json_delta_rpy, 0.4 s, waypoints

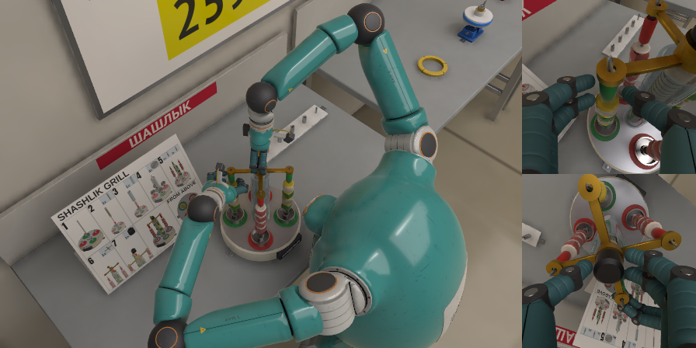R 363 -47 343, 0 0 -100, -35 94 0, 34, tips 0 -27 145, 12 24 146, -12 25 147. L 432 2 269, 22 -79 -57, -96 -27 1, 28, tips 0 23 145, 12 -23 146, -12 -22 146. Base. Camera -37 625 1334, 31 -51 -80, -86 -51 0

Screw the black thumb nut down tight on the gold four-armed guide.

{"right": {"position": {"x": 1.0, "y": 0.1, "z": 0.1}, "rotation": {"roll": -0.6, "pitch": 0.3, "yaw": 47.9}, "thumb": {"thumb_x": 0.0, "thumb_y": 0.2, "thumb_z": 0.0}, "index": {"index_x": 0.0, "index_y": 0.4, "index_z": -0.1}, "middle": {"middle_x": 0.0, "middle_y": 0.2, "middle_z": -0.1}}, "left": {"position": {"x": 0.0, "y": -0.1, "z": -0.1}, "rotation": {"roll": 0.0, "pitch": -0.1, "yaw": 0.1}, "grip": 0.24, "thumb": {"thumb_x": 0.0, "thumb_y": 1.8, "thumb_z": 0.6}, "index": {"index_x": 0.0, "index_y": 0.0, "index_z": 0.6}, "middle": {"middle_x": 0.0, "middle_y": -0.7, "middle_z": 0.6}}, "base": {"forward": 0.0, "left": -0.1, "turn_left": 0.0}}
